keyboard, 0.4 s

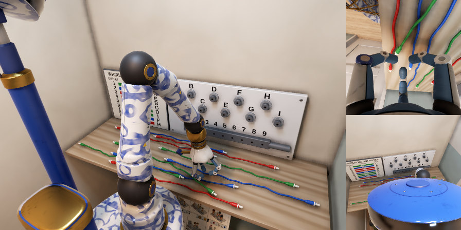R 84 693 690, 16 99 -6, 74 -8 67, 26, tips 0 -21 133, 18 11 133, -18 10 132. Base. Camera 1655, -4 50 86, 100 7 0

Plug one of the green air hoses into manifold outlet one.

> a2 f9 s3 i1 e13 j1 x6 thumb 0 2 0 index -3 -1 1 middle 2 0 1
